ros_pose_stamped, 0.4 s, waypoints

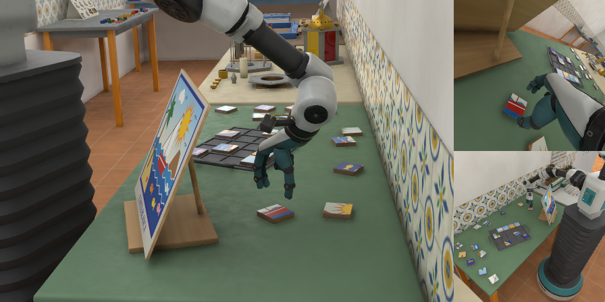R 130 -617 864, 0 0 -100, 44 90 0, 65, tips 15 7 124, 24 86 126, 6 87 126, -10 40 66, -21 39 60. Base. Camera -985 -1122 1341, 83 46 -31, 47 -88 -4
pose: {position: {x: 0.1301, y: -0.6172, z: 0.8644}, orientation: {x: -0.229, y: -0.974, z: -0.001, w: 0.001}}
gripper: {position: 0.0648}
thumb: {thumb_x: 0.0154, thumb_y: 0.0067, thumb_z: 0.1243}
index: {index_x: 0.0236, index_y: 0.0862, index_z: 0.1256}
middle: {middle_x: 0.0061, middle_y: 0.0867, middle_z: 0.1258}
ring: {ring_x: -0.0102, ring_y: 0.0400, ring_z: 0.0661}
little: {little_x: -0.0212, little_y: 0.0393, little_z: 0.0595}
base: {forward: 0.0000, left: 0.0000, turn_left: 0.000}

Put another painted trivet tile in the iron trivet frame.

pose: {position: {x: 0.1219, y: -0.6177, z: 0.8649}, orientation: {x: -0.224, y: -0.975, z: -0.002, w: 0.001}}
gripper: {position: 0.0653}
thumb: {thumb_x: 0.0153, thumb_y: 0.0070, thumb_z: 0.1244}
index: {index_x: 0.0235, index_y: 0.0860, index_z: 0.1256}
middle: {middle_x: 0.0061, middle_y: 0.0873, middle_z: 0.1258}
ring: {ring_x: -0.0103, ring_y: 0.0409, ring_z: 0.0654}
little: {little_x: -0.0209, little_y: 0.0393, little_z: 0.0596}
base: {forward: -0.0011, left: -0.0002, turn_left: -0.001}
